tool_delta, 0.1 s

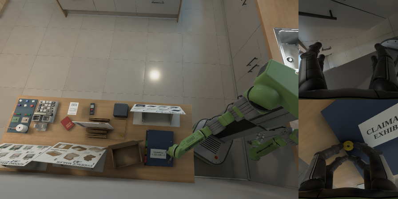R 190 1379 67, 0 100 0, -86 1 51, 20, tips 17 -17 147, 18 19 147, -18 5 142, -18 -6 142. L 979 1500 204, 54 57 61, -33 82 -47, 126, tips 19 74 147, 18 -74 146, -18 -74 147, -18 74 147. Base. Camera 2199, 0 93 36, 100 0 0

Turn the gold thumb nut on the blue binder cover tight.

R500498500500500519485t501518492i500475489m500490495r500510495 L500500500500500500500t500500500i500500500m500500500r500500500 B500500500
